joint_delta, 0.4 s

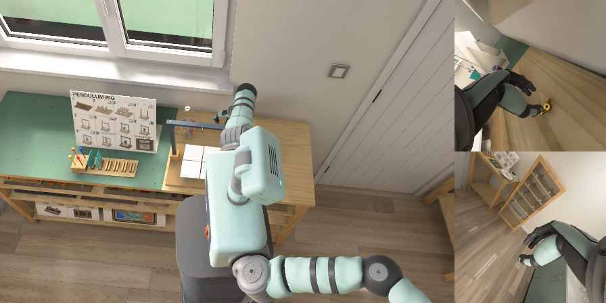R joints 121 29 102 75 -52 -106 -39, 447 -547 616, 1 0 -100, 99 -12 1, 22, tips 12 22 104, 20 56 105, 5 57 105. L joints 33 78 -124 58 -71 48 -51, 41 704 52, 0 0 -100, 96 -26 0, 29, tips 12 -19 104, 20 -60 105, 5 -61 105. Torso joints 411. Base. Camera -140 -391 1486, 11 53 -84, 99 -10 7

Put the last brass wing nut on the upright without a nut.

R500500500500500500500501t500500500i500500500m500500500 L494484505479504506492499t500500500m500500500 B500500500
